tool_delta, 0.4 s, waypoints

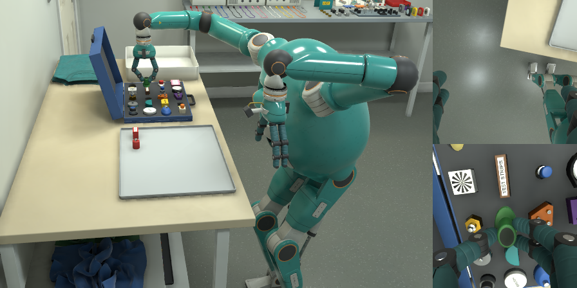R -264 717 1930, 3 100 0, 100 -3 9, 15, tips 0 -16 145, 12 16 147, -12 16 147. L 163 615 1156, -1 100 0, -31 0 95, 126, tips 0 75 145, 12 -74 147, -12 -74 147. Base. Camera 827, 2 46 89, 100 -4 0

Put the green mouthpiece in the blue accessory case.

R614439519500501491485t500509496i500494498m500493497 L500500500
